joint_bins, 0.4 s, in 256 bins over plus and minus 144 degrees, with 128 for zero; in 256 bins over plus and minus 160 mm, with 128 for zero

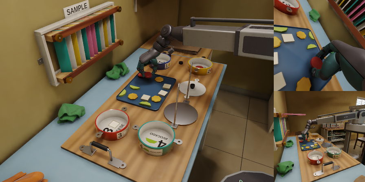R joints 41 80 212 34 -62 -67, 662 -409 73, -1 0 -100, 97 25 -1, 36, tips 15 19 122, 24 69 123, 7 69 123, -8 28 68, -17 31 59. Torso joints 694. Base. Camera 629 539 640, 8 -81 -58, -100 -8 -2

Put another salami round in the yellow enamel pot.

134 130 104 129 124 124 56 128 128 128 128 128 128 128 128 128 128 128 127 128 128 128 128 128 128 128
